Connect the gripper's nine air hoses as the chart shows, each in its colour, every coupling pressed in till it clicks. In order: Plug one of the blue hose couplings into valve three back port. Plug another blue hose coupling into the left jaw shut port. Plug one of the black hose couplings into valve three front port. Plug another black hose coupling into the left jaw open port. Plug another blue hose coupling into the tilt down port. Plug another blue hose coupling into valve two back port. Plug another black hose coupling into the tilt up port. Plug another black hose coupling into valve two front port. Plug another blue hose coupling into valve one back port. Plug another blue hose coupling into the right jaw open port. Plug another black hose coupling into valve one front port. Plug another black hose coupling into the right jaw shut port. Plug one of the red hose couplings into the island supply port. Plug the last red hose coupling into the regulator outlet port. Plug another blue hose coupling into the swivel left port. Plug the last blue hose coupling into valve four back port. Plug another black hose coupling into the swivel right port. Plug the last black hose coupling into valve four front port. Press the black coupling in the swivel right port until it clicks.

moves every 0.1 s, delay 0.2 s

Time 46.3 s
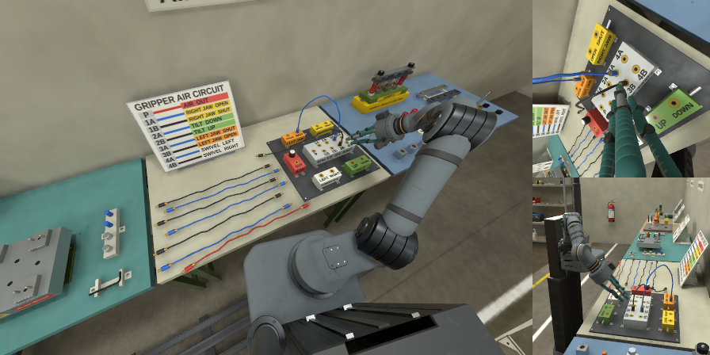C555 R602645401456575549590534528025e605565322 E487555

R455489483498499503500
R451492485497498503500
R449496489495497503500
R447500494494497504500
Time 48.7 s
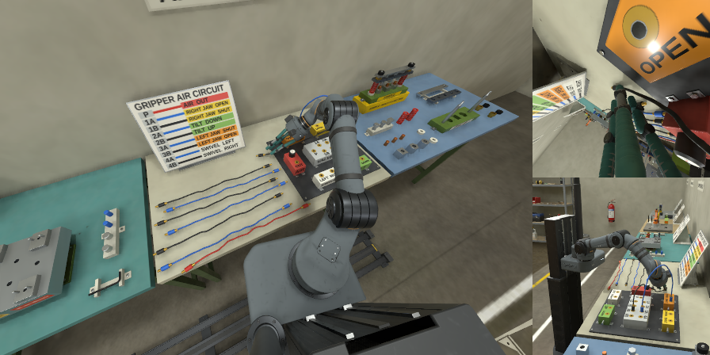C555 R508667407427567486566574513025e561589367 E487555

R494502499500502498496
R488504498501504497500
R483507496501506496500
R484509497501506495500
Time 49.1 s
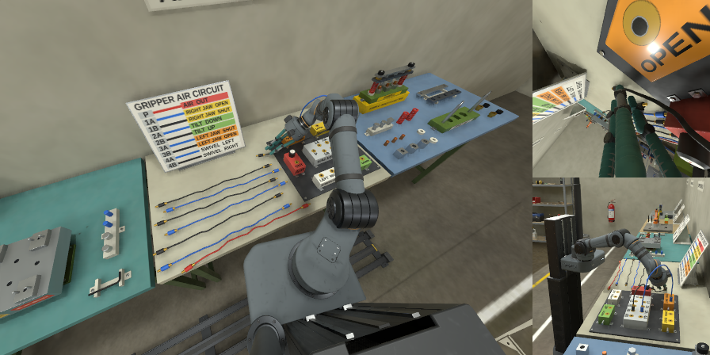C555 R506668407428568487567573511024e560588366 E487555

R487510498500504497500
R492510499500502498500
R496508499
R498504500
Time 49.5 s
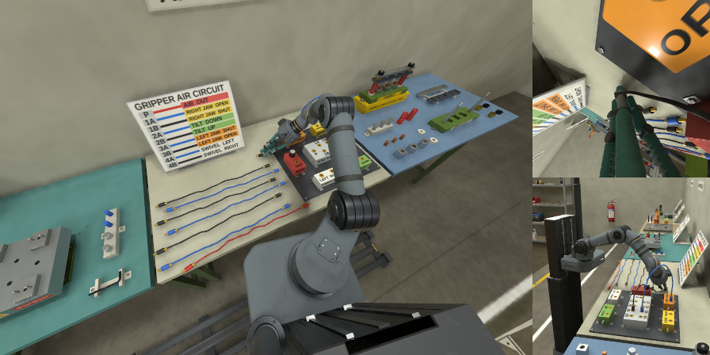C555 R500672406431572493571570507021e556584364 E487555

R499502500
hold
R500501500
R500501500500500500479
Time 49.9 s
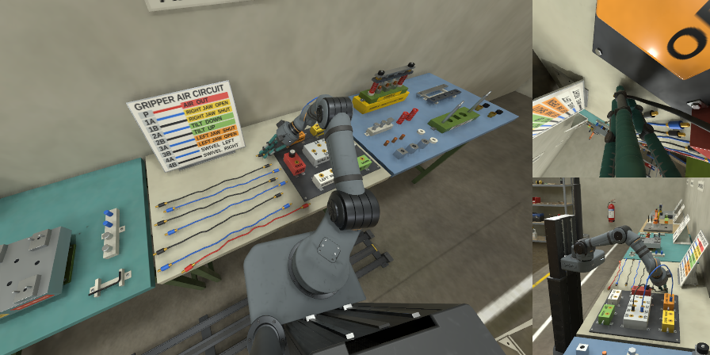C555 R499673406431572493572569507021e554585364 E487555

hold
hold
hold
hold
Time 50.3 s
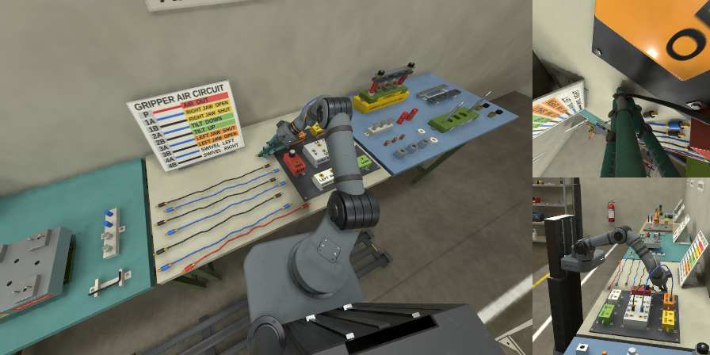C555 R499674406431572493572569507016e554585364 E487555

hold
hold
hold
hold
